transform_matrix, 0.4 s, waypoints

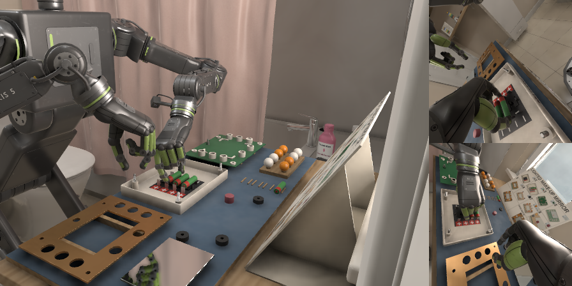R 443 -173 140, -1 0 -100, 71 70 -1, 9, tips 15 29 124, 16 64 125, 6 44 75, -10 40 66, -21 39 60. L 412 -4 45, 21 0 -98, 0 100 0, 30, tips 15 -14 124, 15 -75 125, 6 -45 64, -10 -42 58, -21 -41 52. Base. Camera 894 -661 423, -46 82 -34, 87 50 3
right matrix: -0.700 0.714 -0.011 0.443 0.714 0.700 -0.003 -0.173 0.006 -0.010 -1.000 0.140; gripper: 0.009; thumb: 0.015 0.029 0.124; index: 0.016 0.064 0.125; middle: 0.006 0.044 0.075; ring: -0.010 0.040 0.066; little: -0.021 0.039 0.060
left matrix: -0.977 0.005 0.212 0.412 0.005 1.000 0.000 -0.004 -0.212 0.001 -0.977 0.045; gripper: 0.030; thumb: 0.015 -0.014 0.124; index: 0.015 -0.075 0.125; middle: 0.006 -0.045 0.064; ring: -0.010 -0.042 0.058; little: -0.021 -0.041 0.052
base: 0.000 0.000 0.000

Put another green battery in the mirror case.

right matrix: -0.696 0.718 -0.012 0.443 0.718 0.696 -0.006 -0.172 0.004 -0.012 -1.000 0.140; gripper: 0.010; index: 0.015 0.063 0.125; middle: 0.006 0.044 0.074; ring: -0.009 0.040 0.066
left matrix: -0.978 -0.002 0.208 0.412 -0.001 1.000 0.004 -0.003 -0.208 0.004 -0.978 0.047; gripper: 0.038; thumb: 0.015 -0.009 0.124; index: 0.014 -0.081 0.126; middle: 0.006 -0.045 0.065; ring: -0.010 -0.042 0.057
